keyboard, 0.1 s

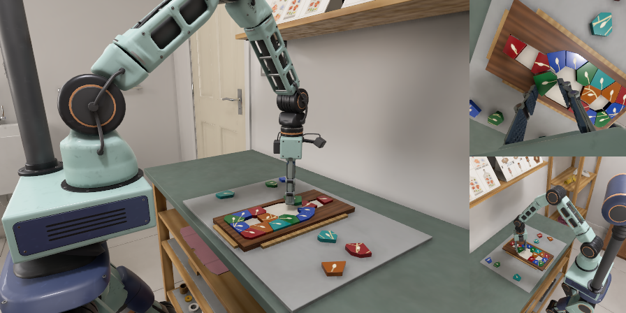R 160 356 826, 0 100 0, -21 0 -98, 51. Base. Camera 419, -1 27 96, 100 3 0

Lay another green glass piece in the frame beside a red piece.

> f2 x6
